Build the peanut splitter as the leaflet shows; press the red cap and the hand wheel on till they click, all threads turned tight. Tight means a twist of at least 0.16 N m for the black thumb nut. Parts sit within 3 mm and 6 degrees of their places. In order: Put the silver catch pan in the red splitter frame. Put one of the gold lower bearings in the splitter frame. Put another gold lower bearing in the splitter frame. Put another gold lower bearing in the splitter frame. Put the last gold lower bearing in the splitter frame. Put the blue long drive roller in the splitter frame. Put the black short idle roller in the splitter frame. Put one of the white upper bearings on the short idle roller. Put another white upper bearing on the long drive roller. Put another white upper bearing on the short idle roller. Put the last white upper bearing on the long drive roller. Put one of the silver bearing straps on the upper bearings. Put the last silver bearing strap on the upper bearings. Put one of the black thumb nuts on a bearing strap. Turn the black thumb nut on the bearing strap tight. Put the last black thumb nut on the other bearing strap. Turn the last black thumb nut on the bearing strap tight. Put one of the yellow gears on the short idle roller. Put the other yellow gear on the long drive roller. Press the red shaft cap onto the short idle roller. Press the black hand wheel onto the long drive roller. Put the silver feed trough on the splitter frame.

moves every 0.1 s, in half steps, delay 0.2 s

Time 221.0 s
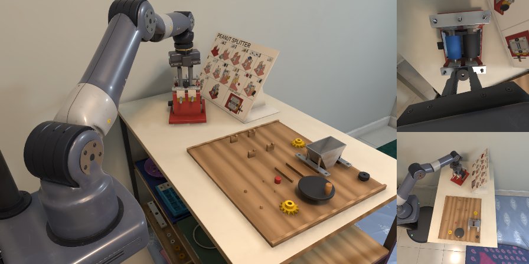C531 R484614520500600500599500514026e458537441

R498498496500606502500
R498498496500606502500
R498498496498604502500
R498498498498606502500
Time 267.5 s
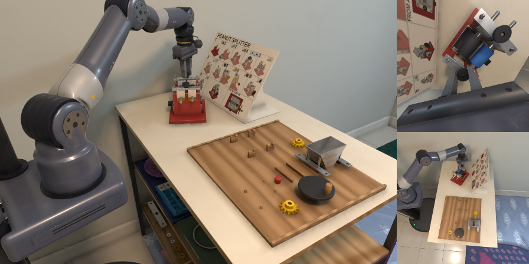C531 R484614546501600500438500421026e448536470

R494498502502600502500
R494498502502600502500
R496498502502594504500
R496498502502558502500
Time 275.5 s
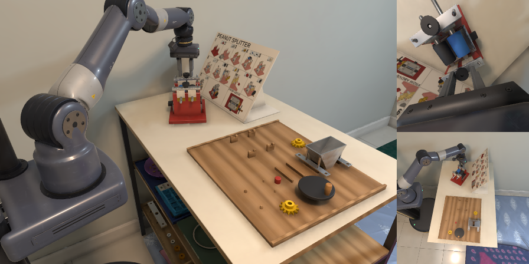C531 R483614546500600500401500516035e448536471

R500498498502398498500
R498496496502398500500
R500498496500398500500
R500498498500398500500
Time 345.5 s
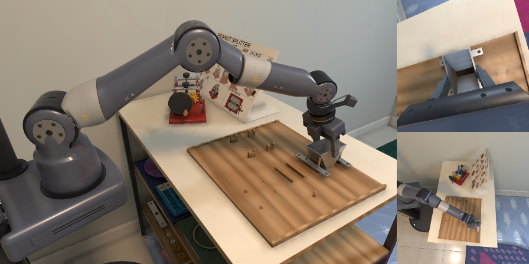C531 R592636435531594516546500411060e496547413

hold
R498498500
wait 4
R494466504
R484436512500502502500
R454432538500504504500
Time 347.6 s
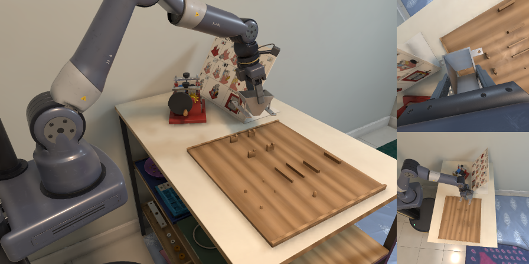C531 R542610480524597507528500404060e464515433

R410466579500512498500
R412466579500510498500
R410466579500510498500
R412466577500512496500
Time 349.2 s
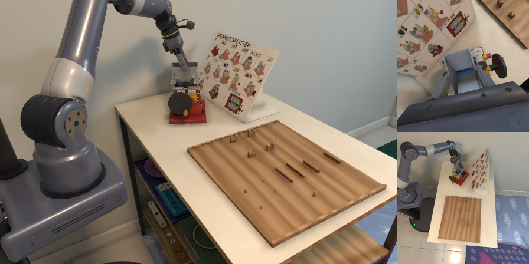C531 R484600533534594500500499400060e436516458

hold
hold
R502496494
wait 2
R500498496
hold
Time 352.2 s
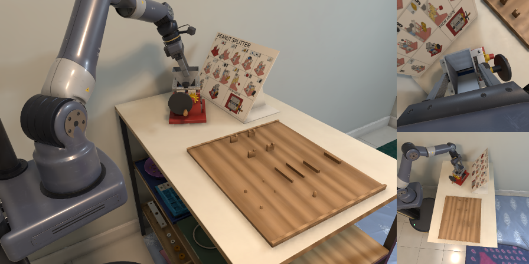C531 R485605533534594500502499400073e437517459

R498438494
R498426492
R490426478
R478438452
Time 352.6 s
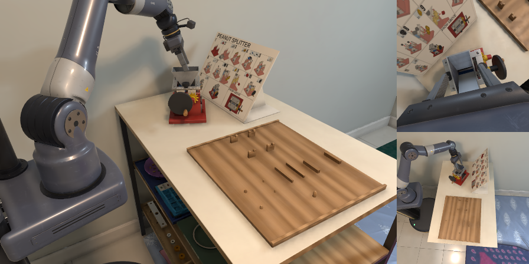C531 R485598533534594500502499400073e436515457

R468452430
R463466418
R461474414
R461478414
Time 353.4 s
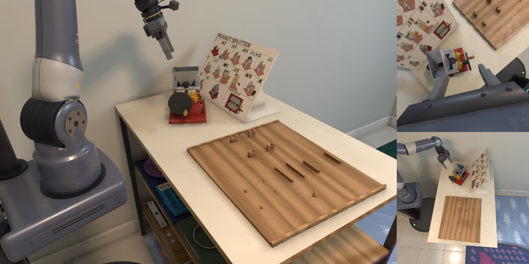C531 R472579506535594501502500400073e425498429

hold
hold
hold
hold
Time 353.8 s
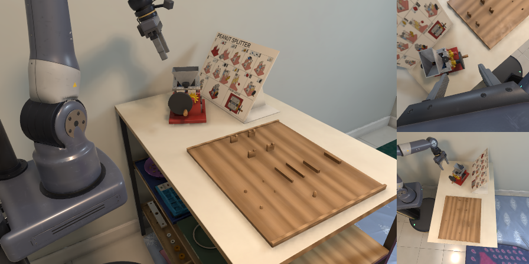C531 R470578501534594500502500400073e422496424

hold
R500500500
hold
hold
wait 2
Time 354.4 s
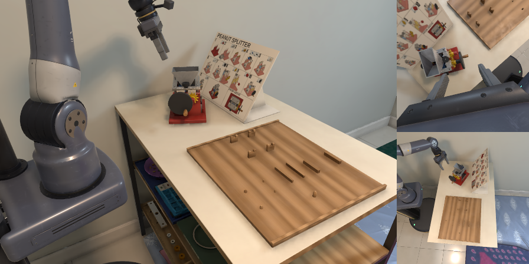C531 R470578501534594500502499400073e423496424

hold
hold
hold
hold
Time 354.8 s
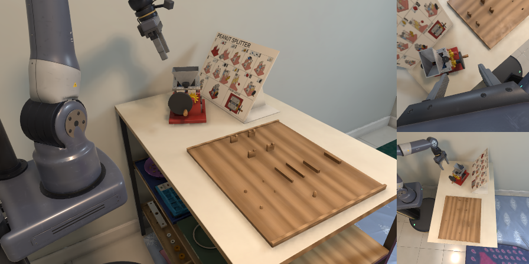C531 R470578501534594500502499400073e423496424

hold
hold
hold
hold
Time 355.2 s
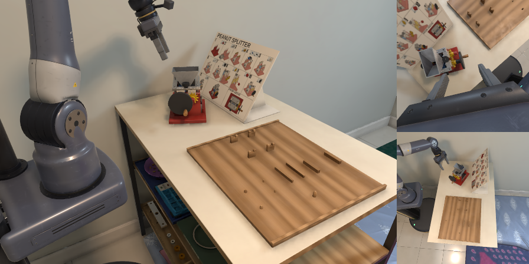C531 R470578501534594500502499400073e423496424

done
